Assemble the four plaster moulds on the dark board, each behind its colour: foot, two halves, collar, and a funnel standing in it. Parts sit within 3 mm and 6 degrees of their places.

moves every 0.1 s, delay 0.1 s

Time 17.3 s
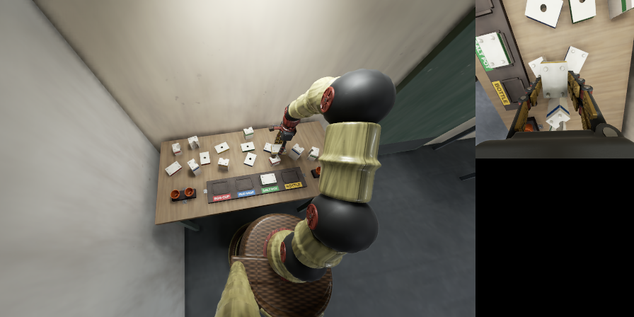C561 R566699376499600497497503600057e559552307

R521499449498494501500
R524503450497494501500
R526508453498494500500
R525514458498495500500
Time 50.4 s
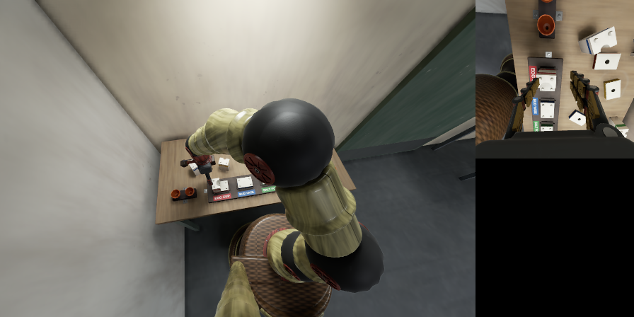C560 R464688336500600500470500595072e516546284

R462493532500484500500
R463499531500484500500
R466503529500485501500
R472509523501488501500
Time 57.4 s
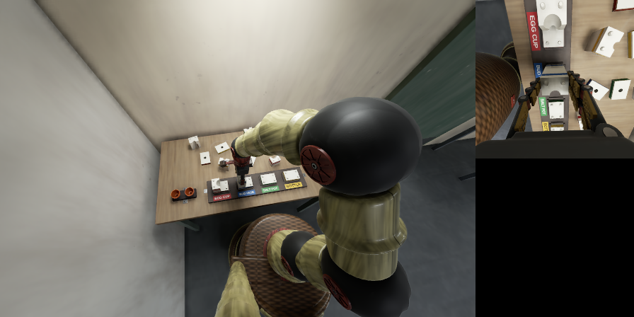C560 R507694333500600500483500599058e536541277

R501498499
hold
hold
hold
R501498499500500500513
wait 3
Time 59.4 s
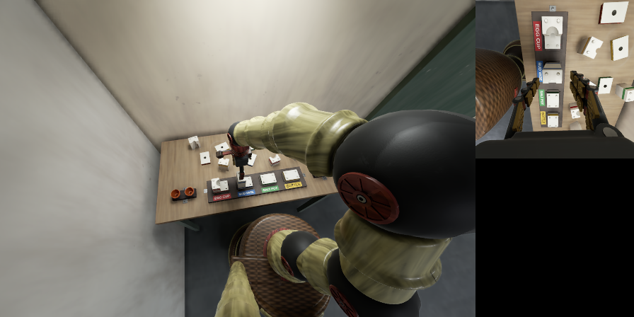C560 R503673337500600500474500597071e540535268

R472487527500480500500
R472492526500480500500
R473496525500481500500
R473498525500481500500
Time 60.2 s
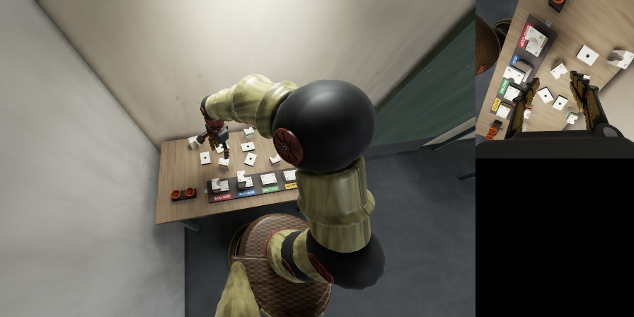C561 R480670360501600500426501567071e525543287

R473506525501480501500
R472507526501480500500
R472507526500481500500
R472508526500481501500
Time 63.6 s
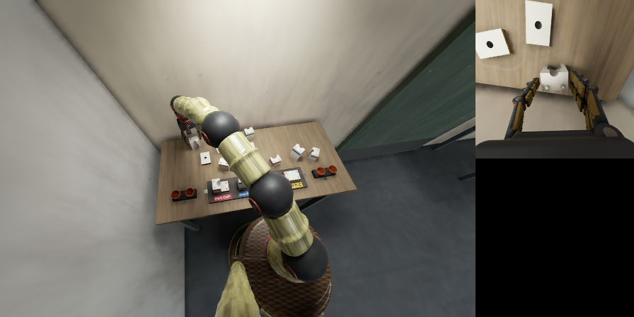C561 R434708403500600500407500464070e492593326

hold
hold
hold
hold
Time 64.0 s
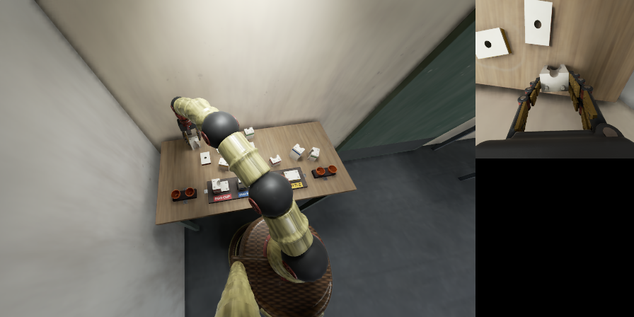C561 R434709403500600500407500464058e492593326

hold
R503491498
R507484496500502500500
R518476492500506500500
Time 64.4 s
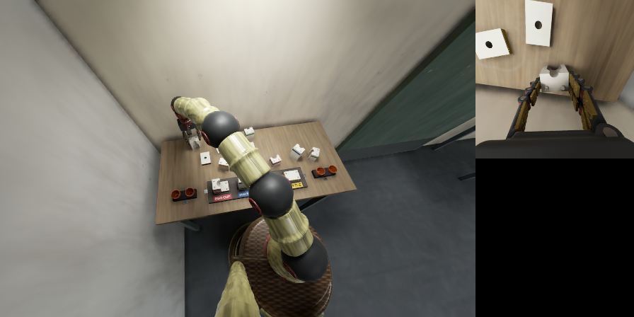C561 R435707403500600500407500464058e493593326

R531472488500509500500
R542472485500513500500
R548476482499515500500
R551482480499516499500
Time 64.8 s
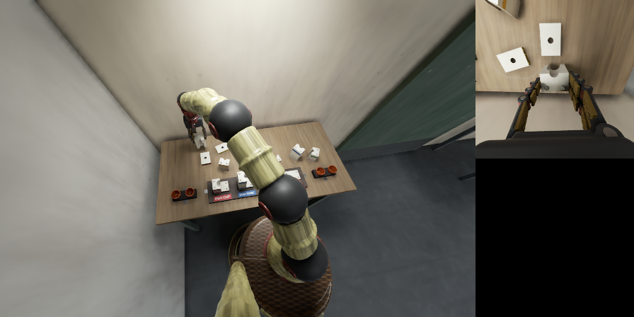C561 R451696397499600501402500482058e503575319

R551485481499517499500
R552487481499517499500
R553487481499517499500
R553488480500517499500
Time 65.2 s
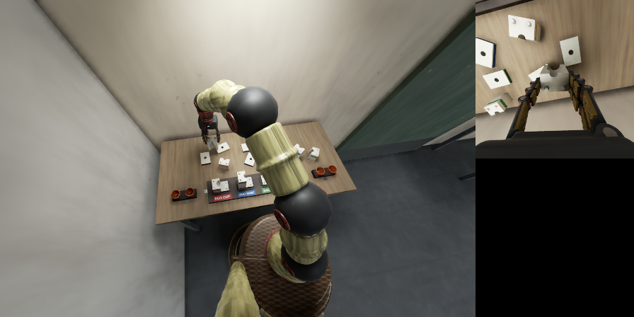C561 R469692390500600500400500503058e512565314

R553489480500517499500
R553490480499517499500
R552491481499517500500
R553492481500517500500
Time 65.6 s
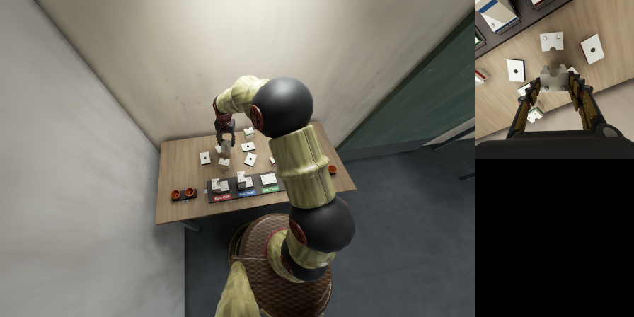C561 R491688382500600500404500528058e524555307

R553492480500517499500
R553492480499517499500
R553492480499518499500
R553493480499518499500
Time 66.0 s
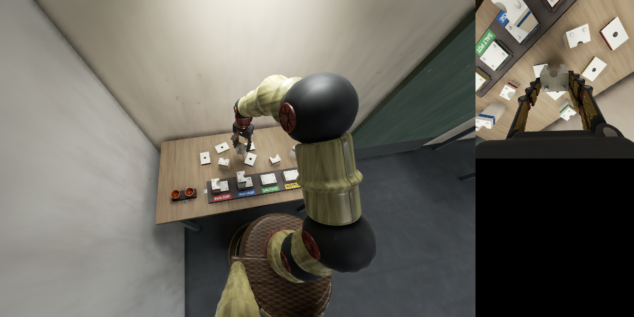C561 R513686374499600500414499551058e535548299

R553493481500517499500
R553493481500517499500
R554494481500517499500
R554495480500517499500
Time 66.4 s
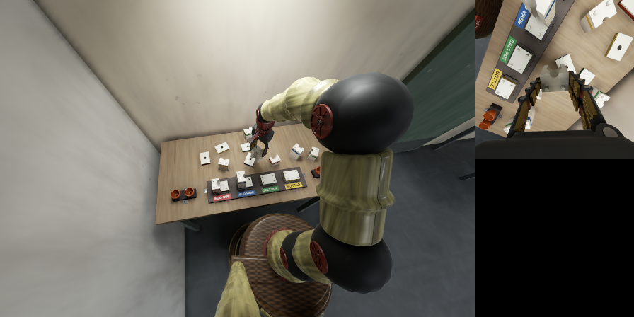C561 R534684366500600501430499571058e544543290

R554495481499517499500
R553495481499517499500
R553496481500517499500
R554498481500517499500
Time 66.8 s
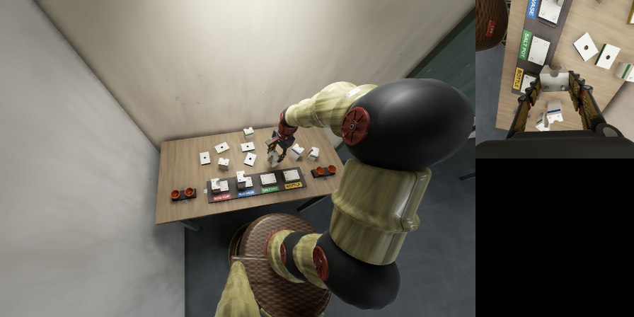C561 R559683357500600500452499588058e553540282

R554501480500517499500
R553506481499517499500
R550511483499516499500
R540516486500512499500
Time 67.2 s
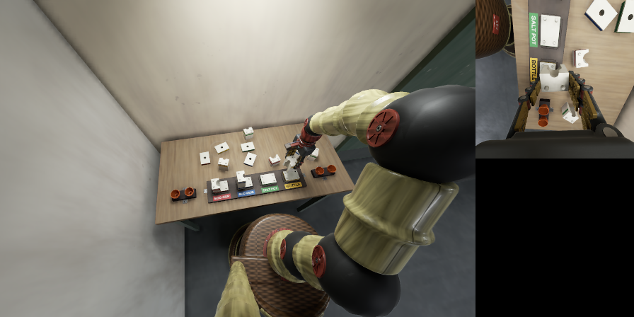C560 R580686349499600500475500597058e560540280

R529520490500509498500
R516518494500505498500
R507513498
R501506500
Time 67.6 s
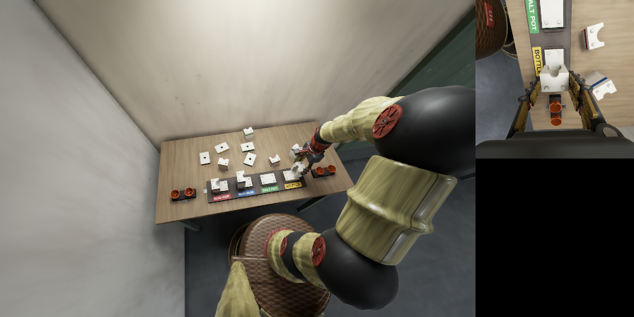C561 R588693346500600500484500599058e564542283

R500501500500500500500
hold
hold
hold
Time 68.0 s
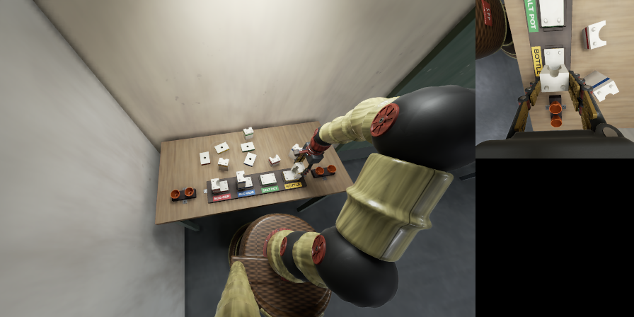C560 R588694346501600500484500599058e565543285

hold
hold
R499498500
hold
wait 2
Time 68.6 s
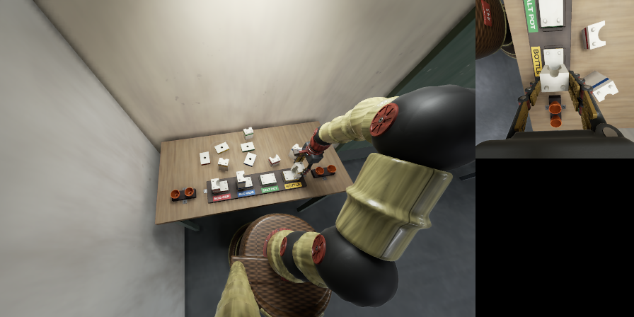C561 R588694346501600500484500599058e565543285

R500499498
R500501498
R500503498
R500503499
R500503499
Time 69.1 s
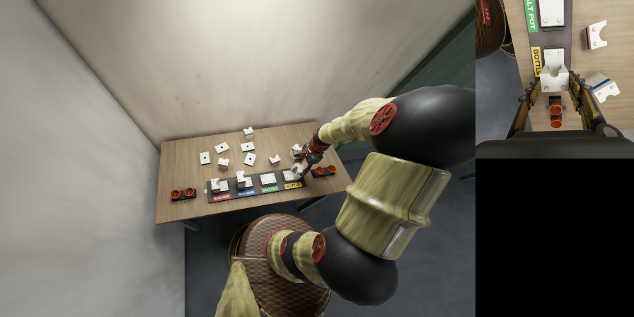C560 R588696346501600500484500599058e565544286

R500503499
R500503499
R500501499
R499500499
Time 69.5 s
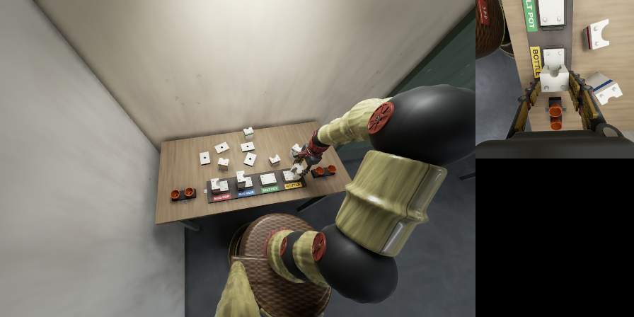C561 R588698346501600500484500599058e565545287

hold
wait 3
R500499499500500500513
hold
Re503495508
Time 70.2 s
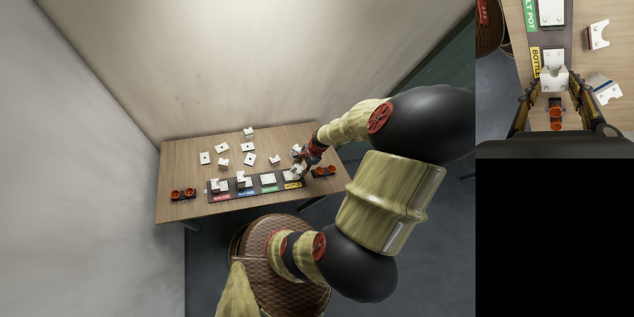C560 R588698346501600500484500599058e565545287

hold
hold
hold
R500498498
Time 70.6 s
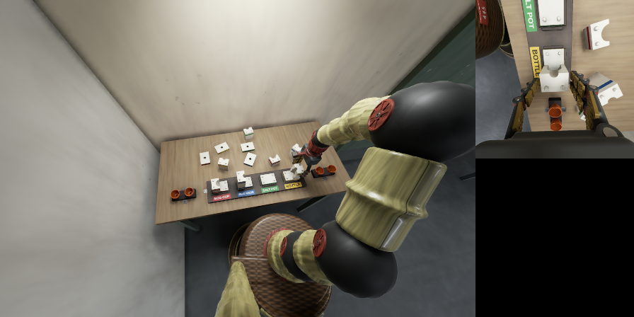C561 R588698346501600500484500599071e566544288

hold
hold
hold
R500492499
R500485499
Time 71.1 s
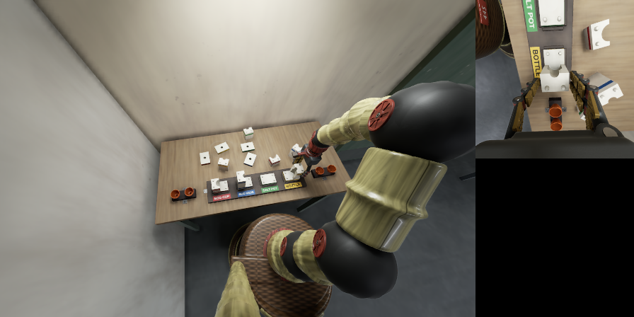C560 R588698346501600500484500599071e566544288

R501474500
R503467502500502500500
R508467508500504500500
R514474513500506500500
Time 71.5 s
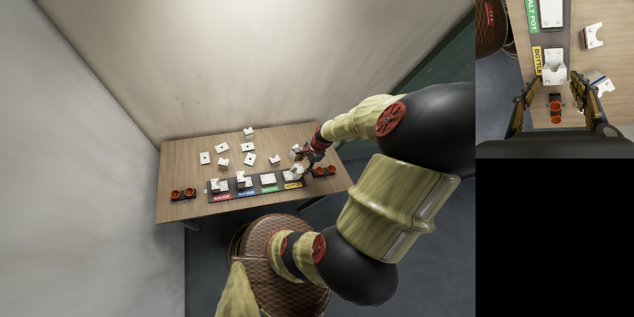C560 R588689347501600500485500599071e564541282

R522486521500509500500
R528495528500512500500
R533503531500514501500
R536506534500515500500
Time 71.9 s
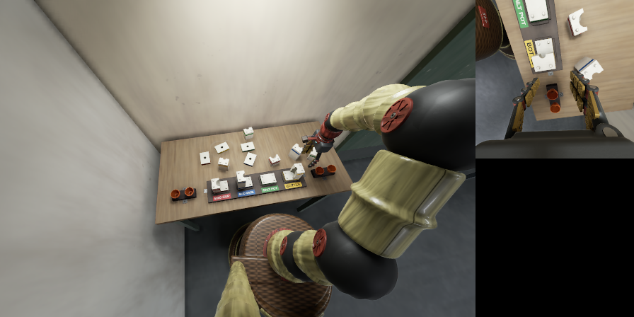C560 R597682356501600500498500600071e567541286

R537509534500516500500
R535512534501516499500
R534517533501515499500
R531521530501514499500
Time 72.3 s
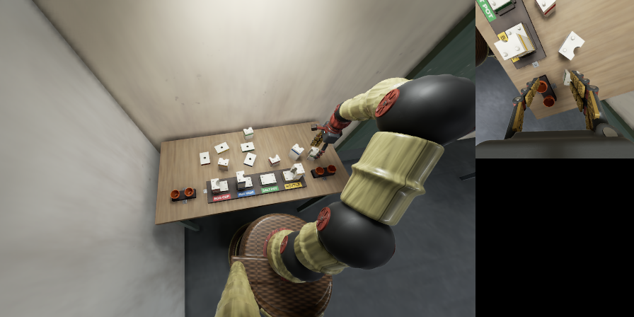C561 R612687370500600499520501598071e576549298

R523524523501511499500
R515525516501507499500
R507519507501504499500
R502512502
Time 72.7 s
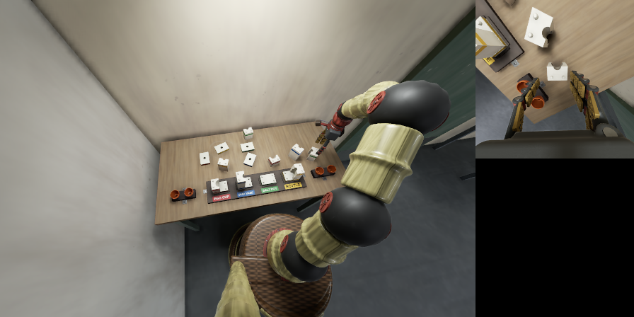C561 R623698380500600499537501593071e585561311

R499504499
R498501499
hold
hold
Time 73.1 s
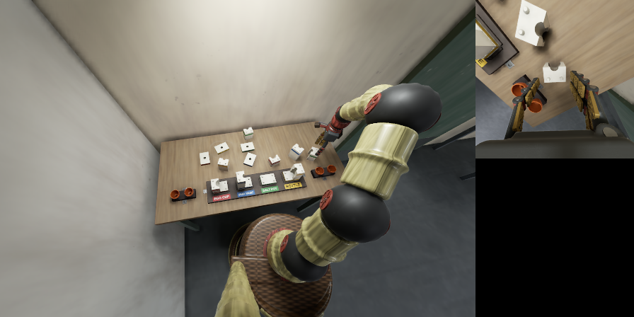C561 R623701381500600500537500593071e585562312

hold
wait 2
R498497498
hold
hold
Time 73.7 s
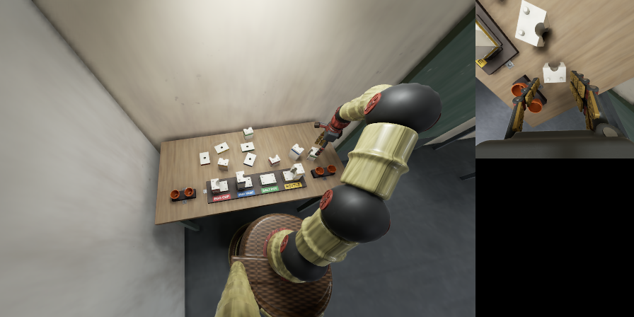C561 R623701381500600500537500593071e585562311

hold
R499505499
R499512499
R499520499
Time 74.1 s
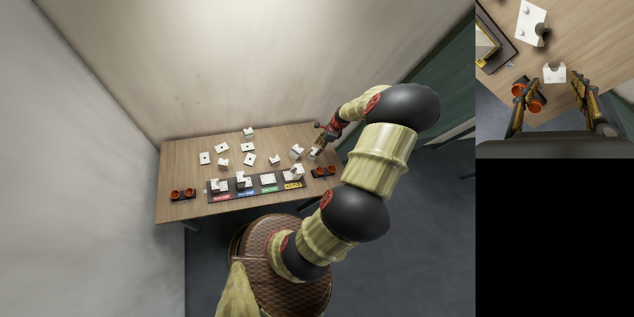C561 R623703381500600499537501593071e586563313

R499522500501500500479
R499519499
R499512499
R499504499
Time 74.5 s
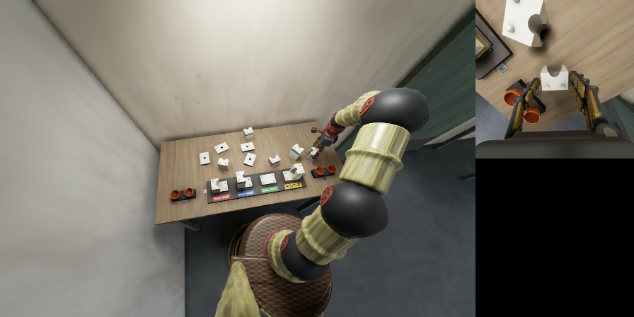C561 R623711381500600500537500593071e587567315

hold
hold
hold
hold
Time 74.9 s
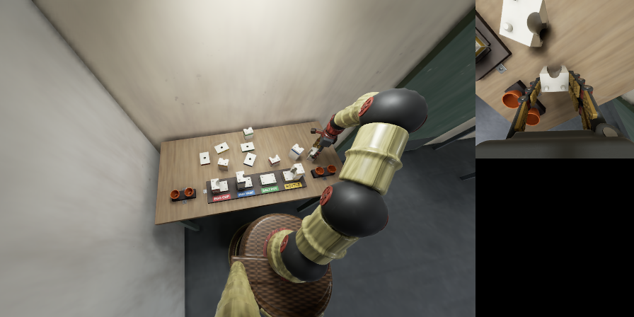C561 R623712381500600500537500593058e588568316

hold
R499491499
R498482499
R496467498500499500500
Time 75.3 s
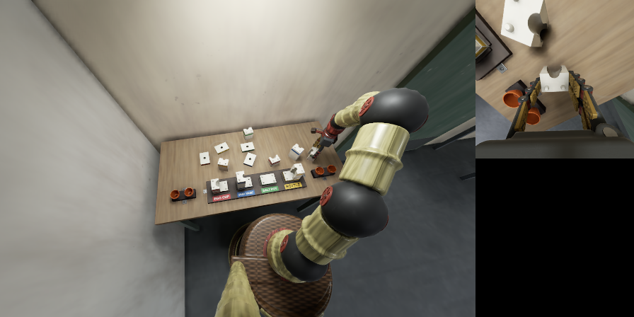C561 R623709380500600500537500593058e587566314

R493455495
R488448492500497500500
R482447488500496500500
R474451484499494500500
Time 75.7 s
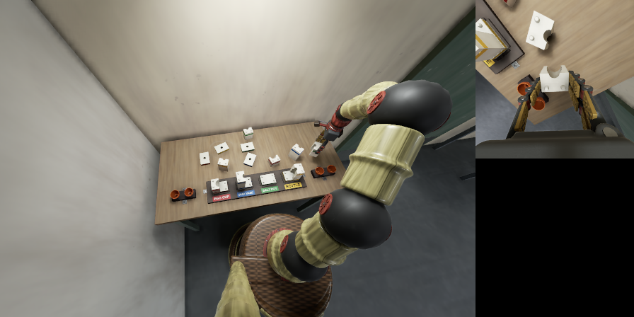C561 R619693378500600501534499594058e582558308

R467457481499493500500
R460466477499492500500
R456473474499491501500
R453482471499489501500
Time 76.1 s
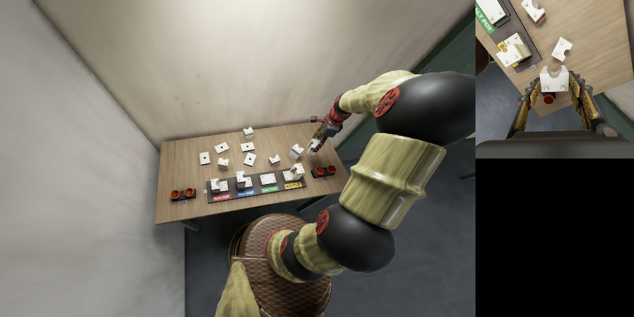C561 R603676369501600500523499597058e569543291

R452488471500489501500
R451494470500489501500
R451497470499489501500
R451502471499489501500
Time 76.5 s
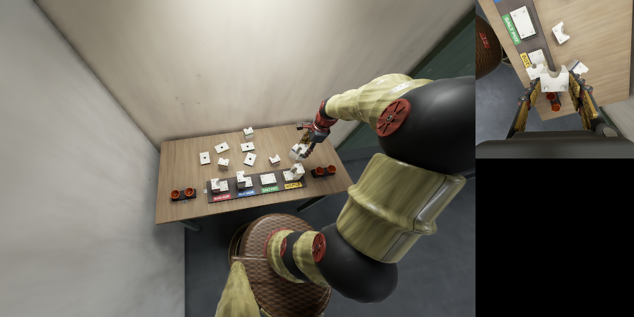C560 R583673358501600501506499600058e560537279

R451506471499489501500
R452511471499489501500
R455516472500490501500
R462526476500492501500
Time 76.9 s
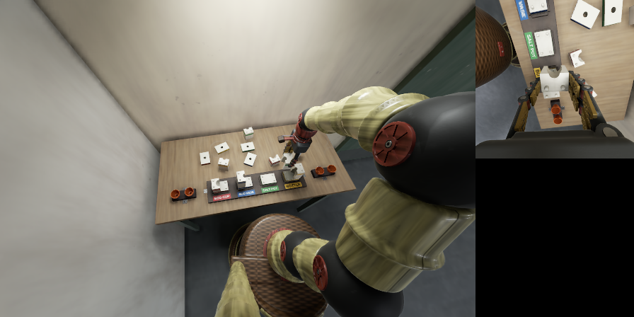C560 R565676348501600500493500600058e555536272

R471534481500493501500
R481538488499495501500
R489537493
R496527496500499501500
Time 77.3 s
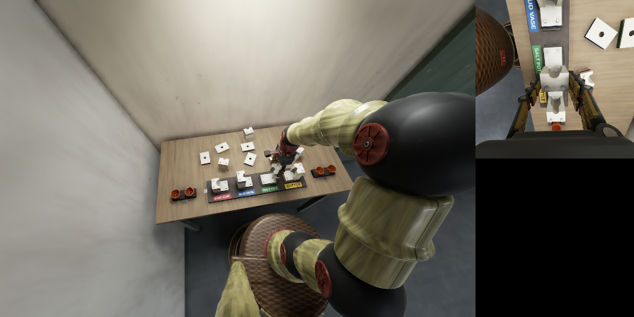C560 R554691342501600499484501599058e552538276

R499516497
R501506497
hold
hold
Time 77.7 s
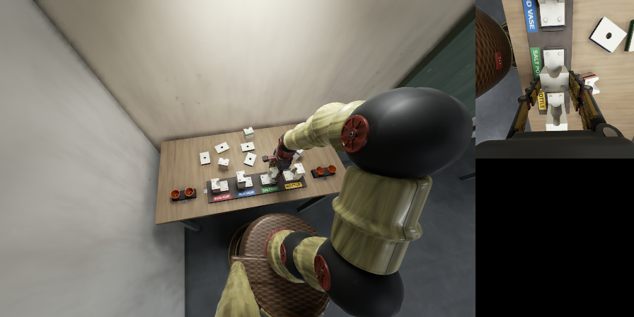C560 R553698340500600500483500599058e552542282

R500498500
hold
R501500500
R502502499
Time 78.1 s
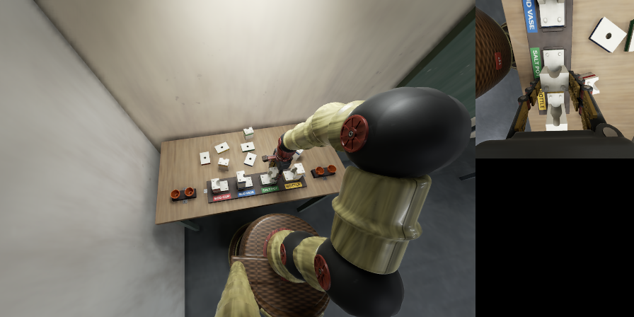C560 R553698341500600500483500599058e552542282

R501504499
R501504499
R501503499
R501503499
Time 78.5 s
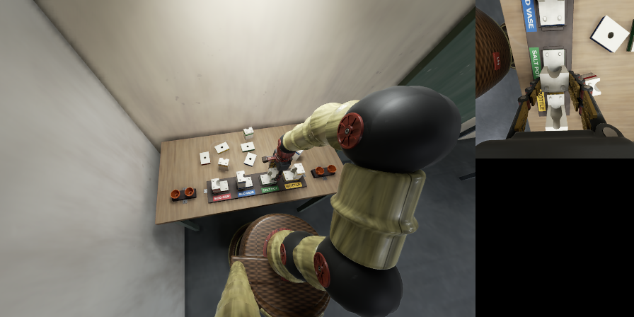C560 R553700341500600500483500599058e552543284

R501502499
R501501499
hold
hold
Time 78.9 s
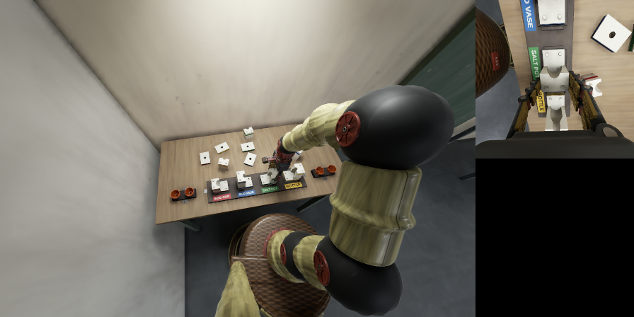C560 R554701341500600500483500599058e552543285

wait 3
R502499499
hold
R502498499
hold
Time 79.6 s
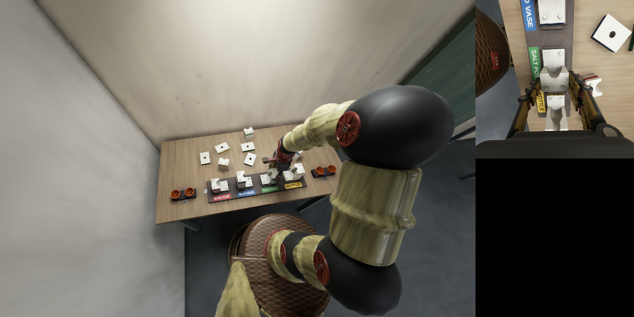C560 R554702341500600500483500599058e552543285

hold
R501499499500500500513
hold
hold
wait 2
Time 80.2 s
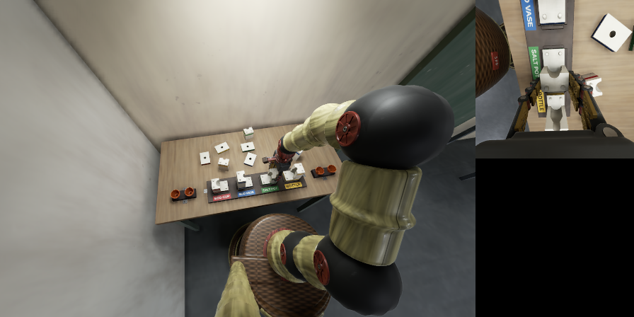C560 R554702341500600500483500599059e552543286

hold
hold
hold
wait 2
R501492499
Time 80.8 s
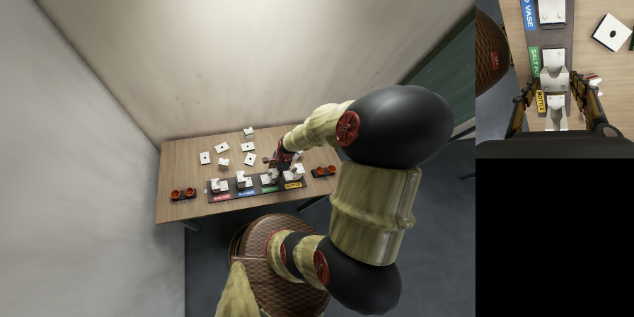C560 R554702341500600500483500599071e552544286

R500484499
R498473500500499500500
R494466501500497500500
R485466503500492500500
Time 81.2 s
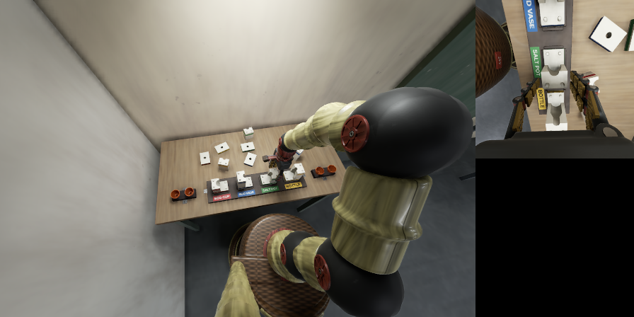C561 R553696341500600500483500599071e552541280

R476473506500488500500
R468482509500484500500
R463489511500482501500
R461495511499481501500
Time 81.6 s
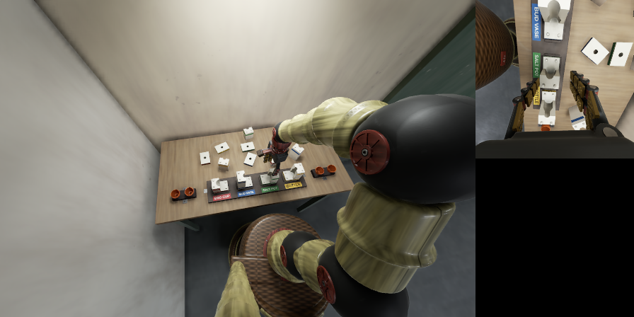C560 R542684345501600501464500593071e548537275

R461498511500481501500
R462499510500481501500
R462499509500481501500
R462501509500481501500
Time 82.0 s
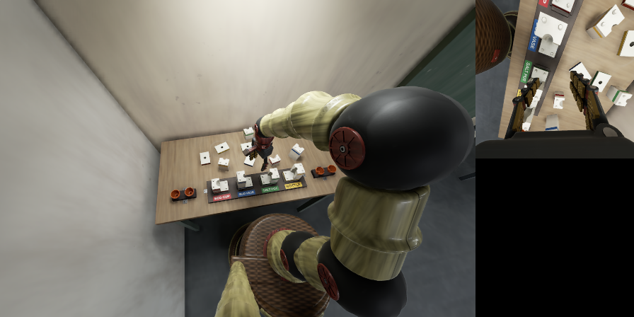C560 R528683349501600500443500582071e544538278

R461502510500481501500
R461503511500481501500
R462503511500481501500
R462504510500481501500
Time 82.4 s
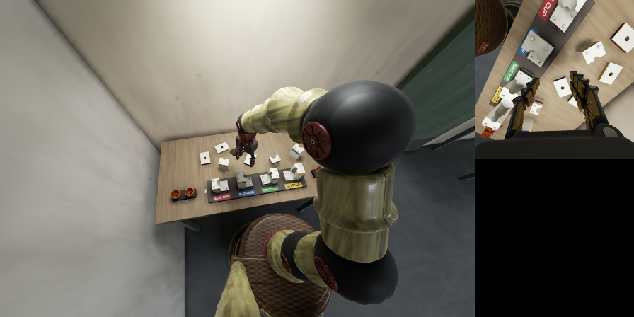C560 R509685354501600500420501561071e535542286

R462506510500481501500
R461509510501481501500
R462511510501481501500
R467516509500483501500
